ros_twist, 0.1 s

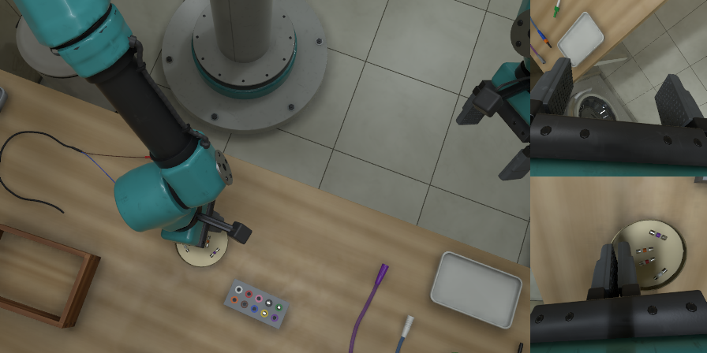R 663 -29 34, 6 34 -94, 98 -21 -1, 4. L 576 371 223, 49 -28 -83, -85 -34 -39, 94. Camera 785 54 947, -22 1 -98, 0 100 1

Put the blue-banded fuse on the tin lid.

right_twist: {linear: {x: -0.001, y: 0.001, z: -0.018}, angular: {x: 0.00, y: 0.00, z: 0.00}}
right_gripper: {position: 0.006}
left_twist: {linear: {x: 0.000, y: 0.000, z: 0.000}, angular: {x: 0.00, y: 0.00, z: 0.00}}
left_gripper: {position: 0.094}
